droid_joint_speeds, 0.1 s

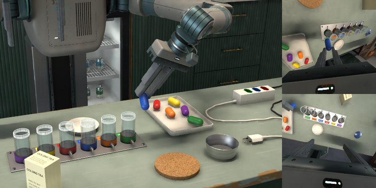R joints 101 43 -64 117 -66 115 -99, 474 -219 296, 0 0 -100, 0 -100 0, 128. L joints 87 25 -78 77 117 -93 55, 614 48 141, -37 -40 -84, 7 -91 40, 24. Torso joints 608. Camera 1611 -483 606, -82 43 -38, 46 89 2

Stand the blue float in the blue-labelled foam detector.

[0.00, 0.00, 0.00, 0.00, 0.00, 0.00, 0.00, 0.00, -0.08, -0.18, 0.07, -0.29, 0.28, 0.03, 0.46, 1.00, 0.000]
